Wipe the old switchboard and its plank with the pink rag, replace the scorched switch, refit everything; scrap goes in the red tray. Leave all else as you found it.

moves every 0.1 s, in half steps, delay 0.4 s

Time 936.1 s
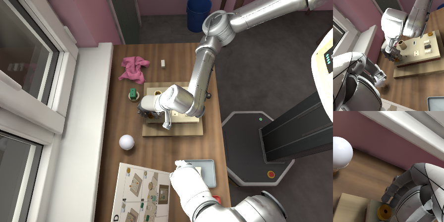C568 R480696323500600499410501543031t515527634i526574635m506575635r489543571e549648390 L513645255500600499551499414073t509510633i516389635m507453580r489457571e589621180

Rt501514496i498493498m500495498r500500497
Rt500510497i499494499m500497499r500500497
Rt500507498r500500497
Rt500507498r500500497
R503496503t500508498r500500497
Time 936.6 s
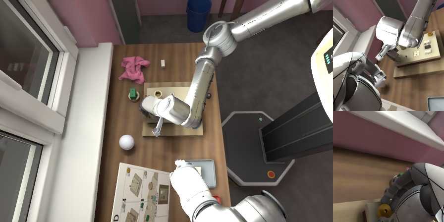C568 R480696323500600500423500564018t516534633i526569635m506568634r489543570e549648382 L513645255500600499551499414073t509510633i516389635m507453580r489457571e589621180

Rt500508498r500501497
R502496501t500508498m500497499r500501497
Rt500509498r500501497
R501496502500474500500t500509498i499493499
R501496504500436500500t500509497r500501498
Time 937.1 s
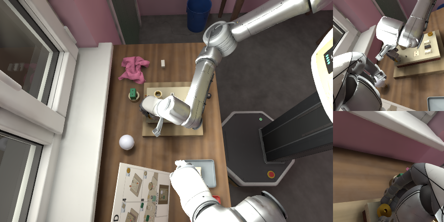C568 R480696323500600501423499564017t516534633i526569635m506567634r489543565e549648382 L513645255500600500551499414073t509510633i516389635m507453580r489457571e589621180

R501496504498412501500t500509497i499493498m500497499e493478598
R501498504498404499500t500511497i499493498m500496499r499502499
R503498503499402498500t500513496i499492497e492458594
R503498503499402498500t500514496i499491498m500495499
R503498503498402499500t500514496i499491497m500495498e485440571
